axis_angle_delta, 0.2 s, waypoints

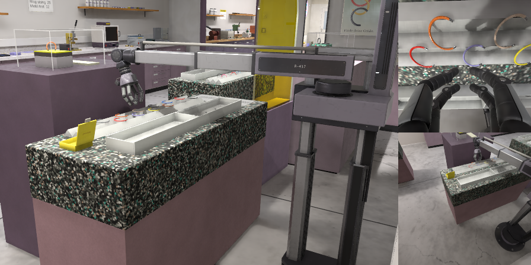R 203 -929 957, 0 36 -93, -100 0 0, 19, tips 18 -18 147, 18 17 147, -18 17 147, -18 -17 147. Camera 1700 317 1362, -83 -48 -28, -51 86 1

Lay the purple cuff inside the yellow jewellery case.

position: 0.0 0.0 -2.9; rotation: -1.00 0.05 0.06 0.4; gripper: 1.9; thumb: 0.0 0.0 0.0; index: 0.0 0.0 0.0; middle: 0.0 0.0 0.0; ring: 0.0 0.0 0.0
